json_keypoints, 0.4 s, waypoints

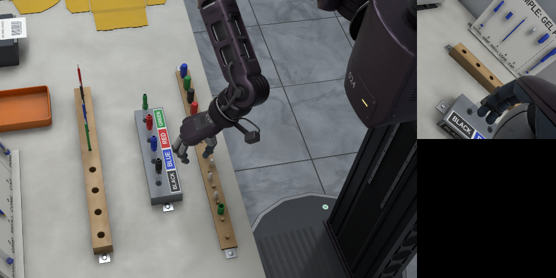R 443 -25 131, 0 -3 -100, 100 -5 0, 29, tips 13 19 104, 20 60 105, 5 61 106, -8 33 56, -18 33 50. Base. Camera 670 664 1146, -21 -57 -80, -96 27 6
{"arm": {"points": [443.8, -21.5, 251.4, 418.8, -23.3, 131.5, 467.8, -25.9, 131.4], "thumb": [12.7, 18.7, 104.4], "index": [20.2, 60.1, 105.1], "middle": [4.9, 60.7, 105.5], "ring": [-8.1, 33.4, 55.8], "little": [-17.6, 32.9, 49.7]}, "base": [0.0, 0.0, 0.000]}

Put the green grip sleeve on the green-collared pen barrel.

{"arm": {"points": [401.7, 51.9, 172.5, 377.4, 53.4, 52.5, 426.4, 50.7, 52.6], "thumb": [12.9, 18.7, 104.4], "middle": [4.9, 60.8, 105.5], "ring": [-8.2, 33.4, 55.8], "little": [-17.4, 32.9, 49.7]}, "base": [-0.2, 0.0, 0.000]}
